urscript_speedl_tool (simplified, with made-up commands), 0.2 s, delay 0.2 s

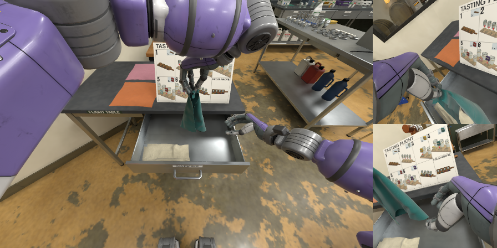R 172 396 316, -80 58 18, 19 -3 98, 35, tips 15 22 125, 21 71 125, 4 72 125, -13 72 121. L 19 242 368, -12 99 6, 90 13 -42, 0, tips 15 -36 125, 22 -49 125, 3 -47 126, -12 -47 122. Base. Head 0 50. Camera 1330, 0 77 64, 100 0 0

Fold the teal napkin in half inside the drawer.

right: speedl(in_tool([0.041, -0.037, 0.042, -0.26, 0.20, 0.14]), a=5)
right: rq_move(165)
right: set_thumb([0.000, 0.000, 0.000])
right: set_index([0.000, 0.000, 0.000])
right: set_middle([0.000, 0.000, 0.000])
right: set_ring([0.000, 0.000, 0.000])
left: speedl(in_tool([0.000, 0.000, 0.000, 0.00, 0.00, 0.00]), a=5)
left: rq_move(255)
left: set_thumb([0.000, 0.000, 0.000])
left: set_index([0.000, 0.000, 0.000])
left: set_middle([0.000, 0.000, 0.000])
left: set_ring([0.000, 0.000, 0.000])
set_base([0.000, 0.000, 0.00])
set_head([0.00, 0.00])
